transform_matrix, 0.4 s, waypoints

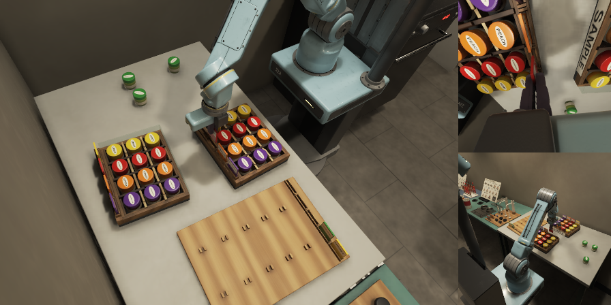R 588 127 120, 0 1 -100, 100 -1 0, 3. Base. Camera 914 581 861, -36 -41 -84, -83 55 9
matrix: 0.011 1.000 0.000 0.588 1.000 -0.011 0.011 0.127 0.011 0.000 -1.000 0.120; gripper: 0.003
base: 0.000 0.000 0.000

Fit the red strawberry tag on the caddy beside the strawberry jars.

matrix: 0.011 1.000 0.000 0.588 1.000 -0.011 0.010 0.127 0.010 -0.001 -1.000 0.118; gripper: 0.001
base: 0.000 0.001 0.000
